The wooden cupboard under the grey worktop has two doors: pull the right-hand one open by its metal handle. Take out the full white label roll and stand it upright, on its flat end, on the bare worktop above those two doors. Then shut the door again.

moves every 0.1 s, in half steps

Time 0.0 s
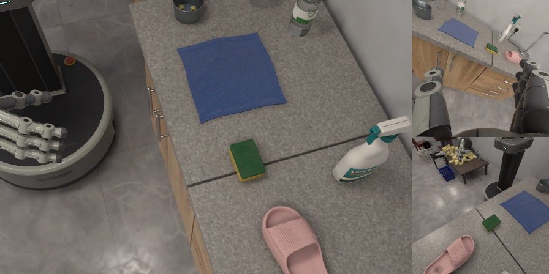C563 R427711361589541519537459417152t500408676i530590678m500590678r470590678e359607412

hold
R500504500
R500514500e500514500
R500528500e501530502
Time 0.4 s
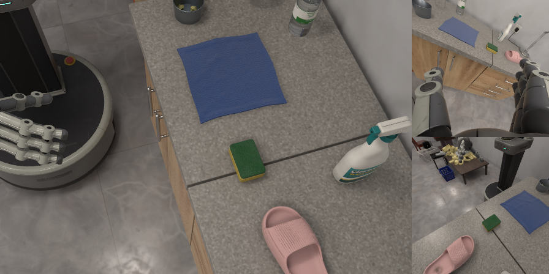C563 R427713361589541519537459417152t500408676i530590678m500590678r470590678e359609411

R500540500e500540500
R500548500e500544494
R500548500e500544494
R500542500e499540498
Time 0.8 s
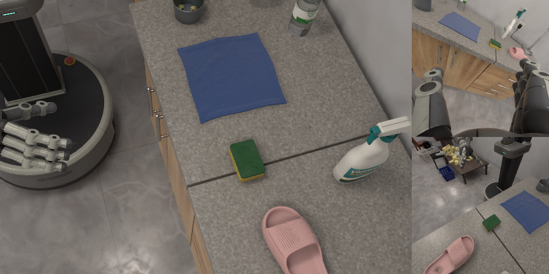C563 R427723361589541519537459417152t500408676i530590678m500590678r470590678e359618410

R500538500e501538502
R500538500e501538502
R500538500e501538502
R500540500e500540500
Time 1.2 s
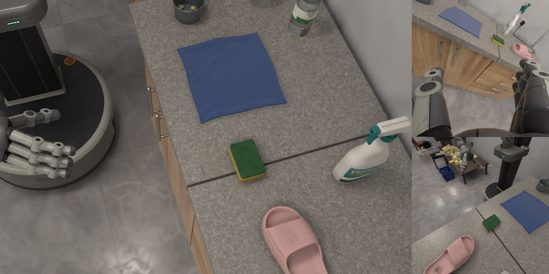C563 R427732361589541519537459417152t500408676i530590678m500590678r470590678e360627410

R500540500e500540500
R500536500e499538503
R500538500e499538503
R498536501e500538504
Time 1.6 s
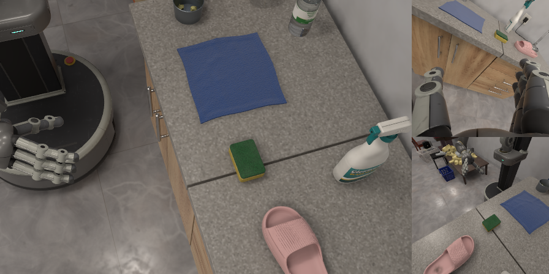C563 R427741361589541519537459417152t500408676i530590678m500590678r470590678e359636411

R500524500e499532509
R500510500
hold
hold
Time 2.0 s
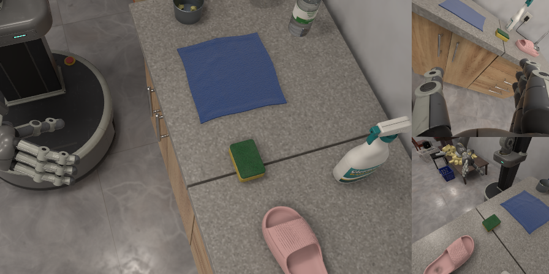C563 R427744361589541519537459417152t500408676i530590678m500590678r470590678e359640412

hold
hold
R514520514505500507500t500503500i500497500m500497500r500497500
R528540526510500515500t500511500i500489500m500489500r500489500
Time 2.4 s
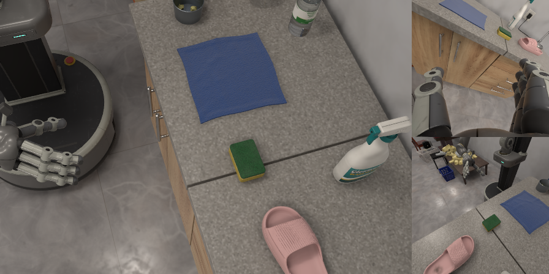C563 R429747363588544521538463415152t500409676i530588678m500588678r470588678e360640411

R540556536513502521500t500511500i500488500m500488500r500488500
R547564542516502524500t500510499i500489499m500489499r500489499
R550568545516502524500t500508499i500490499m500490499r500490499
R550568545513504521500t500507500i500489500m500489500r500489500
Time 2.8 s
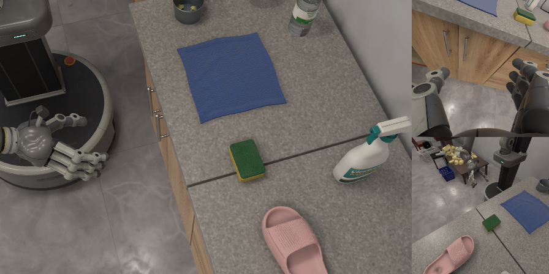C563 R440762372580555526542480411128t500422676i530573678m500573678r470573678e369643410

R549568547509504518500t500506500i500488500m500488500r500488500
R549566547509504516500t500507500i500487500m500487500r500487500
R551566546508504514500t500508500i500488500m500488500r500488500
R552564548505504513500t500508499i500488500m500488500r500488500
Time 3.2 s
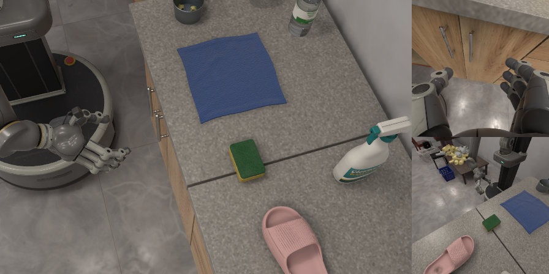C563 R451777383574562528541492409106t500430676i530559678m500559678r470559678e379647408

R551564551505504513500t500509499i500488500m500488500r500488500e556524499
R550562549504504511500t500509499i500488500m500488500r500488500e554528500
R545554542503504507500t500510500i500488500m500488500r500488500e544526497
R536544535502504506500t500511500i500488500m500488500r500488500
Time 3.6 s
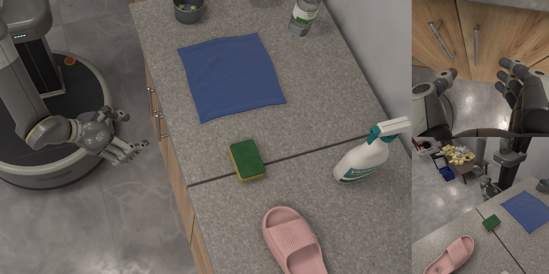C563 R461789392570565529540498408085t500438676i530546678m500546678r470546678e391654407

R526532528501504504500t500512500i500488500m500488500r500488500
R519522520501502504500t500511500i500490500m500490500r500490500
R508510510t500512500i500495500m500495500r500495500
Rt500512500i500496500m500496500r500496500
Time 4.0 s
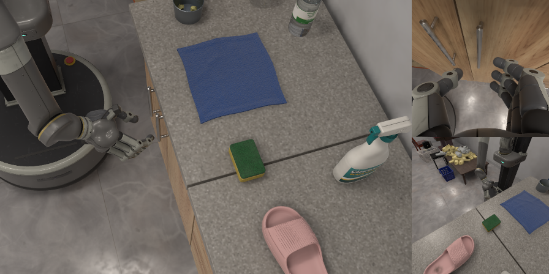C563 R465794397569567529538500408059t500452676i530534678m500534678r470534678e395657407

R500500500t500512500
Rt500512500
Rt500505499i500496499m500496499r500496499
Rt500503500i500499500m500499500r500499500
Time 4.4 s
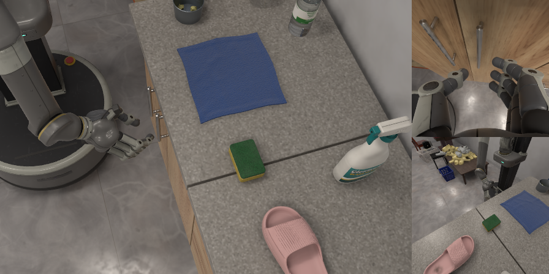C563 R465794397569567529538500408045t500463676i530531678m500531678r470531678e395657407

R503502501t500503500i500498500m500498500r500498500
R514510509i500498500m500498500r500498500
R529520519t500504500i500496500m500496500r500496500
R534522521t500504500i500496500m500496500r500496500
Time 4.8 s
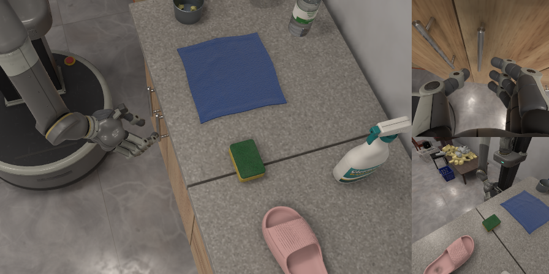C563 R470797399569567529538500408040t500466676i530529678m500529678r470529678e398659406

R533518519t500505500i500496500m500496500r500496500
R533512517i500496500m500496500r500496500
R529510514t500504500i500496500m500496500r500496500
R526510511t500504500i500496500m500496500r500496500
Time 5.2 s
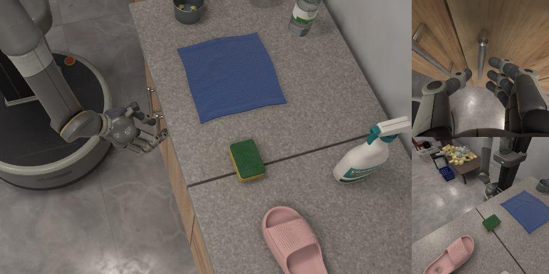C563 R477800403568567529539500408031t500470676i530524678m500524678r470524678e402662407

R523508510t500504500i500496500m500496500r500496500
R513504506t500504500i500496500m500496500r500496500
Rt500504500i500496500m500496500r500496500
Rt500504500i500496500m500496500r500496500
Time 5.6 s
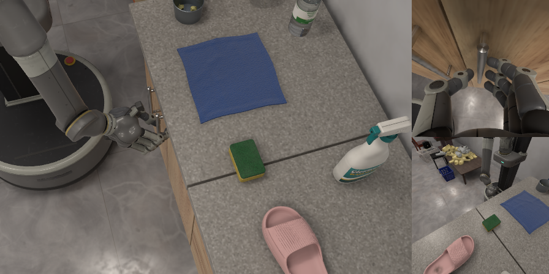C563 R479801404569567528538500408022t500475675i530520678m500520678r470520678e404663407

Rt500504500i500496500m500496500r500496500
Rt500504500i500496500m500496500r500496500
Rt500504500i500496500m500496500r500496500
Rt500504500i500496500m500496500r500496500
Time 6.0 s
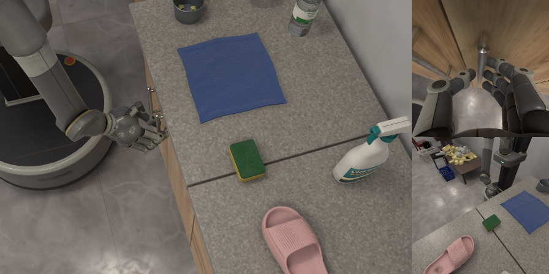C563 R479801404569567528538500408013t500479675i530516678m500515678r470515678e404663407

Rt500504500i500496500m500496500r500496500
Rt500504500i500496500m500496500r500496500
Rt500504500i500496500m500501500r500496500
Rt500499500i500496500m500501500r500496500
